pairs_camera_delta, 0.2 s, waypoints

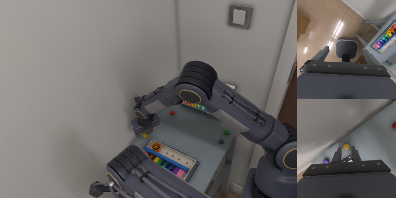R -14 148 1124, -1 53 85, 90 -36 23, 31. L -9 293 629, 12 73 68, 13 -69 72, 110. Base. Camera 901, -12 -73 -68

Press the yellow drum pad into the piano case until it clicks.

R: position x=+0 y=+9 z=+14 rotation rx=-0.1 ry=+0.4 rz=-0.3 | L: position x=+0 y=+0 z=+0 | base forward=+0 left=+0 turn_left=+0.1
